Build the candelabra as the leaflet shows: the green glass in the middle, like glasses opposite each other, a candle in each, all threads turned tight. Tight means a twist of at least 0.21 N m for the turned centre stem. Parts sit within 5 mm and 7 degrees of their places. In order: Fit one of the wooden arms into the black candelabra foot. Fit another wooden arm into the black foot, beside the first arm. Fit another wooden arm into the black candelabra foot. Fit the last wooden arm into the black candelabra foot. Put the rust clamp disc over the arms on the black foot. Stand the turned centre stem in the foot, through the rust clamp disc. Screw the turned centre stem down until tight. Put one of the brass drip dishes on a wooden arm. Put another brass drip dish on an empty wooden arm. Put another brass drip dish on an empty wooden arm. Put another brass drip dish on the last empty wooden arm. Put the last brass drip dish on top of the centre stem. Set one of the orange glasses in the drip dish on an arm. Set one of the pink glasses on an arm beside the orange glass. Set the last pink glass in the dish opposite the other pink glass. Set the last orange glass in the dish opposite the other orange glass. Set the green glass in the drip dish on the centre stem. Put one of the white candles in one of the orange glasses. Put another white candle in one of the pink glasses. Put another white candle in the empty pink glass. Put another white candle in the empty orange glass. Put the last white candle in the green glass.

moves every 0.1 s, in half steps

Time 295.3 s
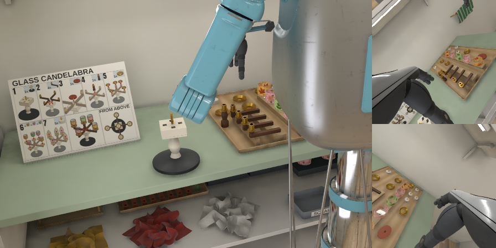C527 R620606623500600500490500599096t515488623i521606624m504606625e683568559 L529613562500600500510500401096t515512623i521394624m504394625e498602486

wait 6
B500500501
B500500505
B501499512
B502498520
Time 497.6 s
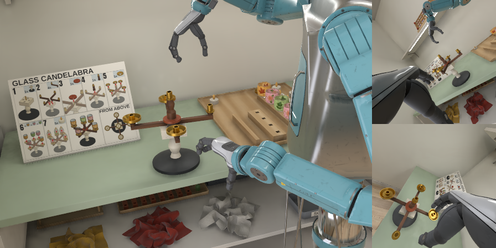C527 R495607587515598490401515504068t515505625i524588625m506588625e564587631 L509651489467584543552554433096t515512623i521394624m504394625e592628408

R513490525504476514500e532532501
R513492528506480513500e529528501
R513494528507484512500e526526500
R513494528506488510500e523520500
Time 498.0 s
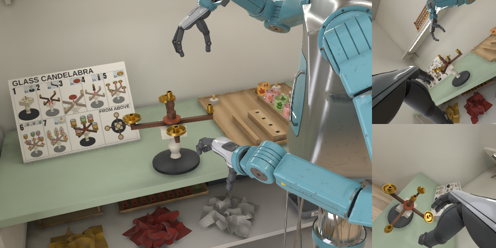C527 R497605593506600495401505488068t515505625i524588625m506588625e571594632 L509651489467584543552554433096t515512623i521394624m504394625e592628408

R510494524507490507500e522516501
R510496520506492506500e516510499
R507498515505494504500e512508500
R504498510502496503500e507506500
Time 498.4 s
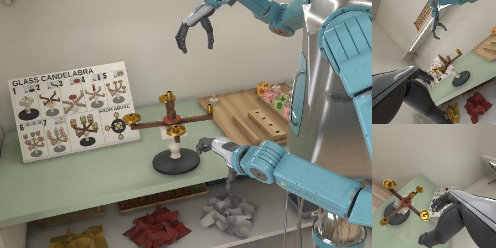C527 R499604598501600499402501482068t515505625i524588625m506588625e575596632 L509651489467584543552554433096t515512623i521394624m504394625e592628408

R500498504501498502500
R500500500
hold
hold
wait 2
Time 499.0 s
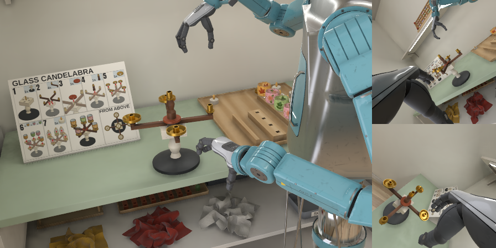C527 R499604598500600500402500481068t515505625i524588625m506588625e575597632 L509651489467584543552554433096t515512623i521394624m504394625e592628408

R498502501498500501500
R497506502495502503500e506514494
R496510505490504504500e507524489
R495512508487506506500e512532485
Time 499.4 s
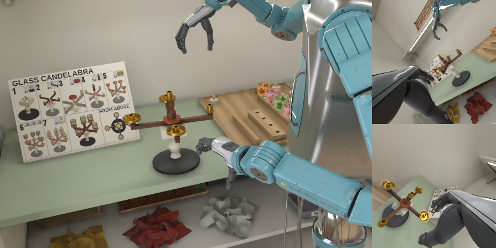C527 R499606599498600495401497483068t515505625i524588625m506588625e576599631 L509651489467584543552554433096t515512623i521394624m504394625e592628408

R496518512485510507500e517538482
R498524520484512508500e524546478
R503530531481516507500e533550474
R510540543480522506500e542554469
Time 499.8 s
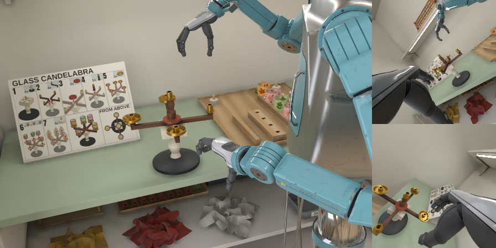C527 R498611604491598482401490495068t515505625i524588625m506588625e582609626 L509651489467584543552554433096t515512623i521394624m504394625e592628408

R519548557480526506500e553554464
R534558569482532504500e564552460
R549566582485538502500e576548455
R570574593487542499500e583542452
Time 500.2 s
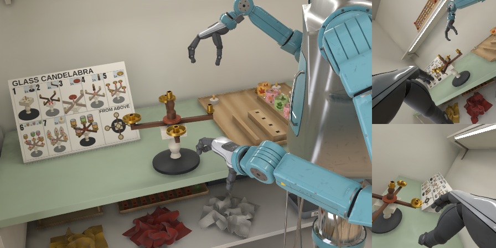C527 R507624619482594472403488522068t515505625i524588625m506588625e595620617 L509651489467584543552554433096t515512623i521394624m504394625e592628408

R593580602490544495500
R616582606495546492500
R638578607500550488500
R657570604505550485500e600498445
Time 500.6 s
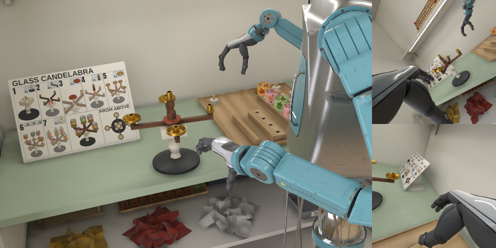C527 R534641642478595476417495555068t515505625i524588625m506588625e616626605 L509651489467584543552554433096t515512623i521394624m504394625e592628408

R673558595507548481500e599486447
R680542583511544479500e591478450
R679526572512540478500e581472452
R668510557515534479500e571468455
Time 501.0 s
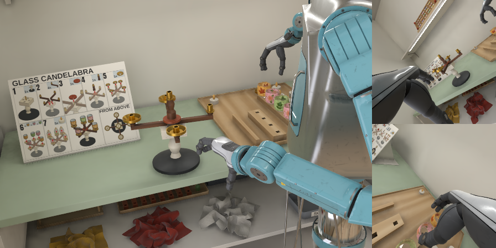C527 R568649659485598487435500576068t515505625i524588625m506588625e636622594 L509651489467584543552554433096t515512623i521394624m504394625e592628408

R652498544513530480500e561468462
R630490534512526481500e547472470
R603488525511518484500e535476476
R572488516507512489500e524482482
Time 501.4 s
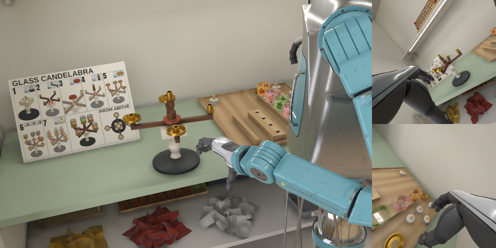C527 R600647667498600499452500588068t515505625i524588625m506588625e647615587 L509651489467584543552554433096t515512623i521394624m504394625e592628408

R540492508503508493500e514490489
R515496502
R502500499502500499500
hold
